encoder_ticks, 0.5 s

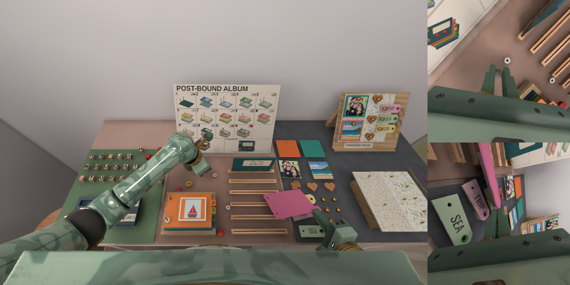R joints -39 1 24 106 102 -35 -168, 260 -349 846, 88 13 -46, 46 4 89, 1. L joints 25 12 -45 90 56 -91 13, 431 30 861, 20 -31 -93, -85 -53 -1, 14. Torso joints 445. Base. Head 0 54. Camera 107 0 1472, 58 0 -81, 0 -100 0
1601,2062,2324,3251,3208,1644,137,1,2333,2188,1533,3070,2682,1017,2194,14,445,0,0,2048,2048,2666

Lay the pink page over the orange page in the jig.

1563,2082,2319,3328,3141,1664,236,0,2265,2418,1561,3365,2918,902,2096,0,445,0,0,2048,2050,2666
